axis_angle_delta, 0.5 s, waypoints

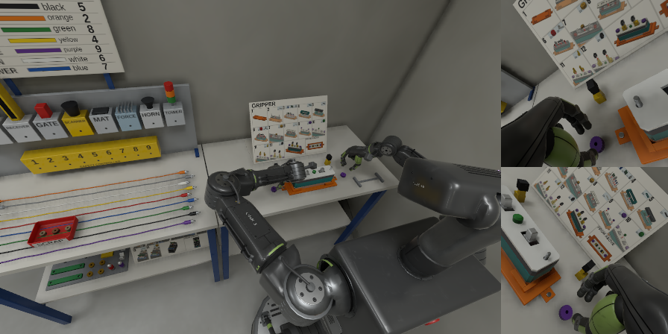R 524 -317 74, -2 -1 -100, 94 33 -2, 25, tips 15 28 124, 23 67 125, 6 68 125, -10 40 65, -21 39 59. L 522 53 49, 1 1 -100, -99 -17 -1, 29, tips 15 -25 125, 23 -69 126, 6 -69 125, -10 -40 66, -21 -39 60. Base. Camera -38 390 815, 65 -24 -72, -28 -96 7

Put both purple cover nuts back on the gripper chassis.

right position: 0.0 0.0 -3.2; rotation: -0.28 -0.67 -0.69 0.2; gripper: 2.8; thumb: 0.1 -0.3 0.0; index: 0.0 0.1 0.0; middle: 0.0 0.2 0.0; ring: 0.0 0.0 0.0; little: 0.0 0.0 0.0
left position: 0.0 0.0 0.1; rotation: -0.08 0.03 -1.00 0.8; thumb: 0.0 -0.1 0.0; index: 0.0 0.1 0.0; middle: 0.0 0.1 0.0; ring: 0.0 0.0 -0.1; little: -0.1 -0.1 -0.2
base: 0.1 0.0 0.0
